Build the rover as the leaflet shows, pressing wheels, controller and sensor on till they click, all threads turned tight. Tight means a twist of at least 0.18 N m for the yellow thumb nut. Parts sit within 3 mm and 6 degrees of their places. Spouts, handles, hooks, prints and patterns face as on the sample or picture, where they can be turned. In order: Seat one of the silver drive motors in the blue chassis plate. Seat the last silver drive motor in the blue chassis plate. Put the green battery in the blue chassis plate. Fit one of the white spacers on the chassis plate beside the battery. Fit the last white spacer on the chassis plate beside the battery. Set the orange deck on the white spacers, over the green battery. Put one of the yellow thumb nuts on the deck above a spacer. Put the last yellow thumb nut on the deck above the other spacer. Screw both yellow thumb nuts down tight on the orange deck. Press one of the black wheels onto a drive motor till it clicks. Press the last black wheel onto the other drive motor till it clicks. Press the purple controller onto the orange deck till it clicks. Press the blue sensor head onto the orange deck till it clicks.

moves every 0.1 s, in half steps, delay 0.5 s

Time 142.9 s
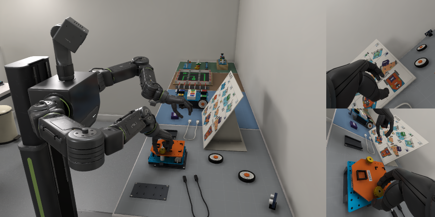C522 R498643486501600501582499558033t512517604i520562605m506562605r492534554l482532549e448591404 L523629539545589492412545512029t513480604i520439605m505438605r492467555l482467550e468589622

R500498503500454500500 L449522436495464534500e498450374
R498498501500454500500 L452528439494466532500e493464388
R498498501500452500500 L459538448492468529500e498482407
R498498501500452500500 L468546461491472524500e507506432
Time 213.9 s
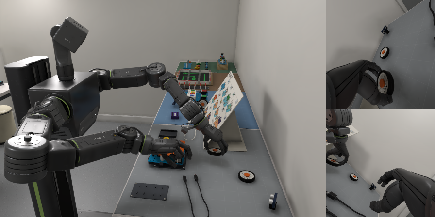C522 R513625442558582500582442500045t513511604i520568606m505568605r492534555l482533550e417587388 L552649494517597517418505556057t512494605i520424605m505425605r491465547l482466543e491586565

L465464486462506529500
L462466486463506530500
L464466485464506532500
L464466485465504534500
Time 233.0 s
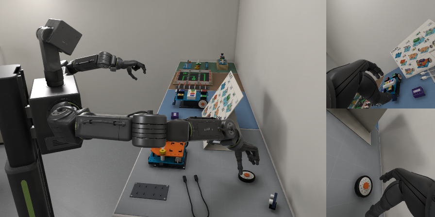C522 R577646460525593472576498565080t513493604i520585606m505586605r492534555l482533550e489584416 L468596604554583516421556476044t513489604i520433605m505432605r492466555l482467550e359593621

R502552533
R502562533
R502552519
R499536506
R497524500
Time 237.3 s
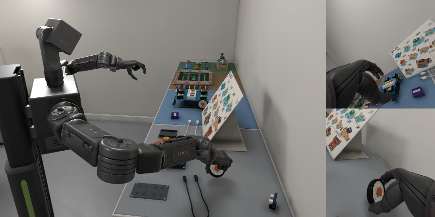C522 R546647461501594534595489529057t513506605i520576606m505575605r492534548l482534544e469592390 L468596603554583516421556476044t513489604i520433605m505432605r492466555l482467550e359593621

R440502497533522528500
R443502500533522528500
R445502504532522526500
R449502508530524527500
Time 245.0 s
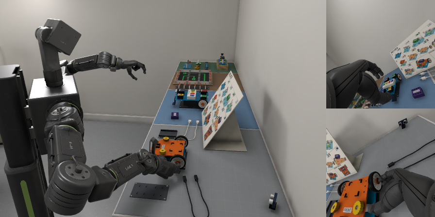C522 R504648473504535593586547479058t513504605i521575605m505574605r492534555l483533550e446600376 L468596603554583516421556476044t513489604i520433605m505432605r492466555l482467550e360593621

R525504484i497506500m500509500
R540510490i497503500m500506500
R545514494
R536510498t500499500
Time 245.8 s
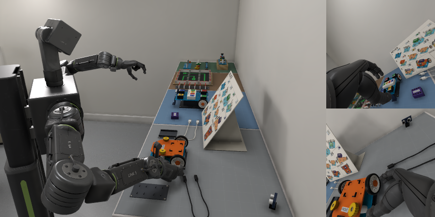C522 R506649471497532595588546487075t513496604i521584605m505583605r492534555l483533550e445599376 L468596603554583516421556476044t513489604i520433605m505432605r492466555l482467550e360593621

R501500522
R500498513
hold
hold
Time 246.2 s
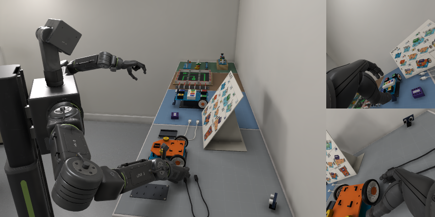C522 R511650471497532595588546487076t513495604i520584605m505584605r492534555l483533550e450598378 L469596603554583516421556476044t513489604i520433605m505432605r492466555l482467550e360593621

Rt500503500i500498500m500499500
Rt500507500i500494500m500495500
hold
Rt500506500i500495500m500495500
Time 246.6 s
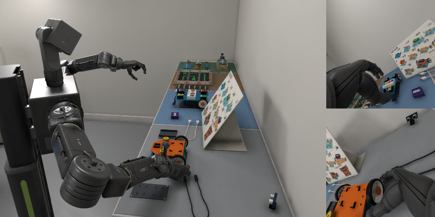C522 R512651475497532595588546487076t513495604i520584605m505584605r492534555l483533550e453598380 L469596603554583516421556476044t513489604i520433605m505432605r492466555l482467550e360593621

Rt500504500i500495500m500495500
Ri500499500m500495500
Rt500508501i500496501m500498500
R496498498t501518500i499491501m500493500r500500498l500500498
R496498495t501527497i499486500m500488499
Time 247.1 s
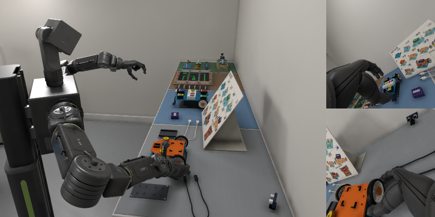C522 R512650475497532595588546487066t513501604i520579605m505580605r492534555l483533550e454598380 L469596603554583516421556476044t513489604i520433605m505432605r492466555l482467550e360593621

R497500492t502533493i499482499m500484497r500500497l500500498
R498500491t502535492i498480499m500482497l501500498
R498500491t502532493i498482499m500484497r500500498
Rt501527495i498485499m500487498r500500498l500500498
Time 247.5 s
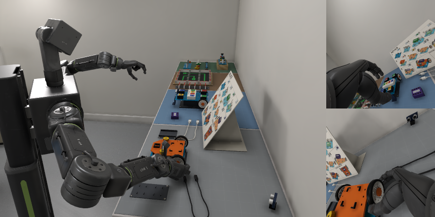C522 R512650475497532595588546487061t513504604i520577605m505577605r492534555l483533550e454598380 L469596603554583516421556476044t513489604i520433605m505432605r492466555l482467550e360593621

Rt501520497i498489500m500491499r500500498l500500498
Rt500514499i499492500m500494500r500500498
Rt500510499i499494500m500496500r500500498l500501498
Rt500507500i499496500m500498500
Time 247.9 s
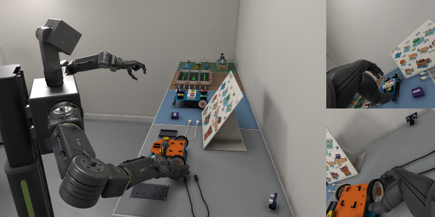C522 R512650475497532595588546487057t513507605i521576605m505576605r492534552l482533547e453598379 L469596603554583516421556476044t513489604i520433605m505432605r492466555l482467550e359593621

Rt500504500i499497500m500499500
Rt500501500i500499500r500500501l500499501
Rt501500500i500501500m500501500
Rt500499500m500502500
Rt500498500i500502500m500503500
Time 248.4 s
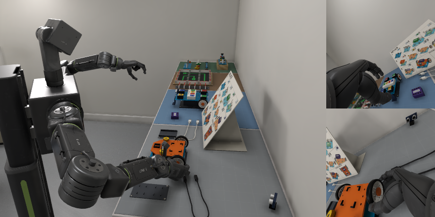C522 R512650474497532595588546487058t513506605i521577605m505576605r492533549l482533545e452598379 L469596603554583516421556476044t513489604i520433605m505432605r492466555l482467550e359593621

Rt500497500i500503500m500503500
Rt500491500i500507500m500506500r500500501l500500501
Rt500491500m500506500r500500503
Ri499502500m500503500l500501503
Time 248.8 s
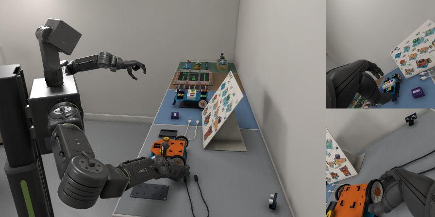C522 R512650474497532595588546487060t513505605i521578605m505576605r492533550l482533545e452598379 L469596603554583516421556476044t513489604i520433605m505432605r492466555l482467550e360593621

Ri499499500r499500503l500500503
R497498492499500498500r499501503l500500503 L506506501500502500500t500504500i500496500m500496500
R495496474495496496500t500501500r500500502 L525528504500506500500t500508500i500492500m500492500
R493492458488492491500 L549552508500512500500
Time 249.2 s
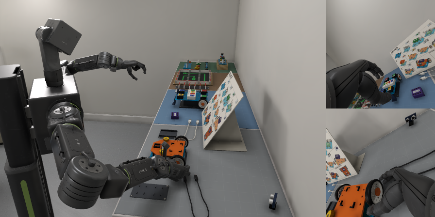C522 R512651474497532595588546487072t513498605i521584605m505582605r492533550l482533545e452598379 L469596603554583516421556476044t513489604i520433605m505432605r492466555l482467550e360593621

R498484454481486482500r500500501l501500501 L571574512500516500500
R503478460475482476500t499503500i500496500m500497500 L585586514498520504500i500498500
R508472467471480472500t499509500i500490500m500491500 L594594515498522511500
R510466473468480471500t500512500i500488500m500488500 L595596516496522518500
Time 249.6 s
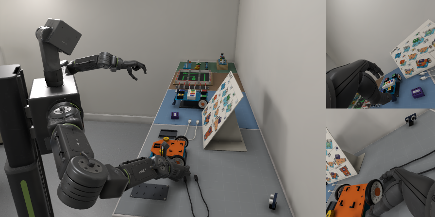C522 R512650474497533595588546487077t513494605i520584605m505584605r492533554l482533548e452598379 L469597603554583516420556477046t513490604i520432605m505432605r492466555l482467550e360593621

R511464474467482470500t500511500i500489500m500488500 L595594516498522527500
R512462476467482470500t500504500i500495500m500495500e492498499 L594590515497520532500e614496502
R513462478469484468500t500504500i500496500m500496500 L588584514499518538500
R513460478469484468500t500507499i500496500m500496499 L582576513500516543500
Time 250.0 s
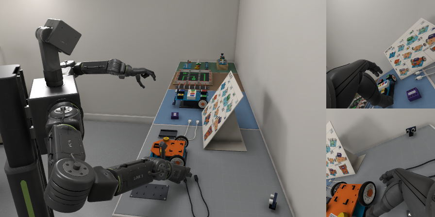C522 R512648466494544590593535489072t513497605i520581605m505582605r492534556l482533550e445598376 L482610605553584510417554484060t513497604i520425605m505425605r492466555l482467550e367593623

R513460478468486467500t500499500i500499500m500499500 L576568511501516544500
R513458480468488467500t500501500m501500500 L568564507500516543500
R513458480468490467500t500499500i500501500 L556564505502514539500
R514456482468492467500 L542556503501510532500
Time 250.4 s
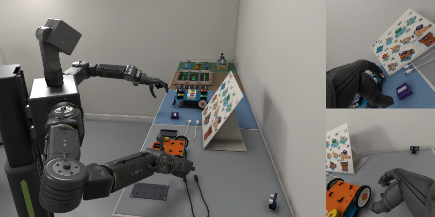C522 R514643461494562578598516494049t513508605i520569605m505570605r492534556l483533550e442597375 L498626608539592502408540495060t513497604i520424605m505425605r492466555l482467550e384594624

R516456481468494467500 L524536502502506519500
R516454481468494467500
R513454480466496465500
R513454480466498465500
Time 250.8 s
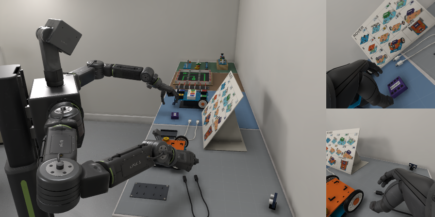C522 R516637457500575567600499501045t513510605i520567605m505568605r492534556l483533550e440597374 L509638609517598499402517503060t513497604i520424605m505425605r492466555l482467550e405593621

R514454479466500465500
R516452478468500467500
R518452477469502466500
R516450478471504464500
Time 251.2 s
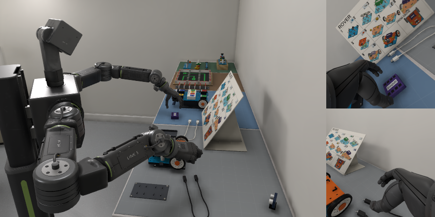C522 R520629453515586549597478508045t513511604i520568605m506568605r492534556l483533550e439596374 L514646610503600499400503508060t513497604i520424605m505425605r492466555l482467550e416594617

R516452478470506463500
R514456479473506468500
R510470487483504478500
hold
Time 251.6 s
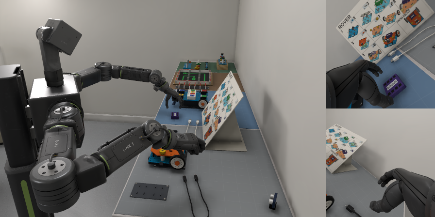C522 R524622449533589531591461515045t513511604i520568605m506568605r492534556l483533550e438596374 L514645610503600499400503508060t513497604i520424605m505425605r492466555l482467550e416594617

hold
hold
hold
hold
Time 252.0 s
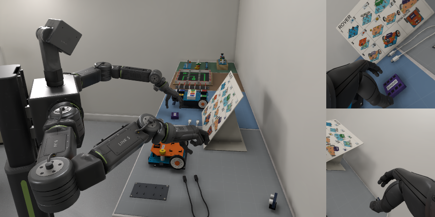C522 R527614444552584515582446520045t513511604i520568605m506568605r492534556l483533550e438596374 L514645610503600499400503508060t513497604i520424605m505425605r492466555l482467550e416594617

hold
L498498501
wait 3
L505526494
L510550487500498500500
L510560487e524520489
L505552494
L499536498
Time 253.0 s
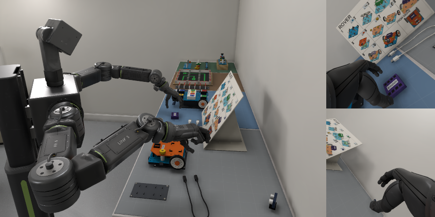C522 R528613444554583514580444520045t513511604i520568605m506568605r492534556l483533550e438596374 L514645610503600499400503508060t513497604i520424605m505425605r492466555l482467550e416594617

L497524500
hold
hold
hold
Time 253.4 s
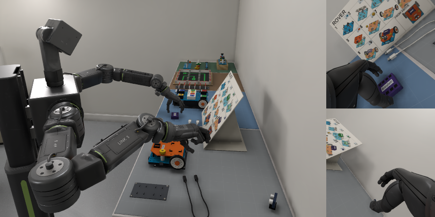C522 R528613444554583514580444520045t513511604i520568605m506568605r492534556l483533550e438596374 L516653608503600499400503507060t513497604i520424605m505425605r492466555l482467550e418597616

Lt500495500i500503500m500503500
Lt500490500i500509500m500508500
Lt500487500i500513500m500512500
Lt500488500i500512500m500512500
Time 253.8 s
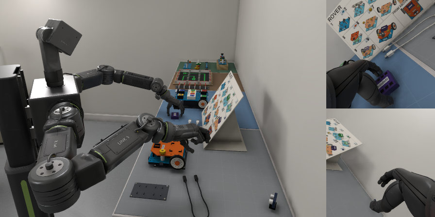C522 R528613444554583514580444520045t513511604i520568605m506568605r492534556l483533550e438596374 L516657608503600499400503507060t513497604i520424605m505425605r492466555l482467550e419598615

Lt499500500i500502500m500502500
Lt501485498i499505499m500504499r500500499l501500499
Lt503469491i499512497m500511496r500500498l501500498
Lt504460485i498519496m500517494r500500497
Lm499518494l501500498
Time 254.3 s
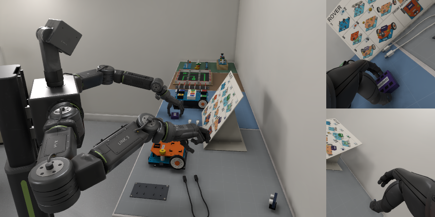C522 R528613444554583514580444520045t513511604i520568605m506568605r492534556l483533550e438596374 L516657608503600499400503507044t513489604i520433605m505432605r492466555l482467550e419599615

Lt504461484i498523494m499521493r500500498l500500498
Lr500500498
Lr500500498l500500498
hold
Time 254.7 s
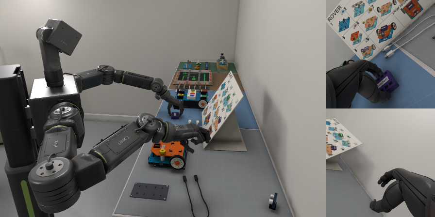C522 R528613444554583514580444520045t513511604i520568605m506568605r492534556l483533550e438596374 L516657608503600499400503507039t513486604i520434605m505434605r492466554l482467549e419599615

Lr500500498l500499498
hold
L498484497500500497500
L497456492501500492500r499499499l500499499
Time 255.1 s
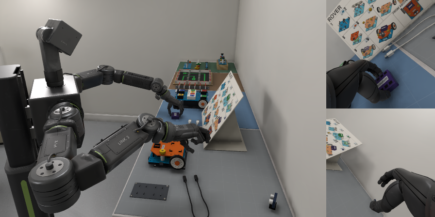C522 R528613444554583514580444520045t513511604i520568605m506568605r492534556l483533550e438596374 L516657608503600499400503507038t513485604i519435605m505434605r492467551l482467546e419599615

L495438474500502483500
L492438446498502471500
L489448418497502460500
L488462397496502455500r500499499
L487472382495504454500
L488476374494506455500
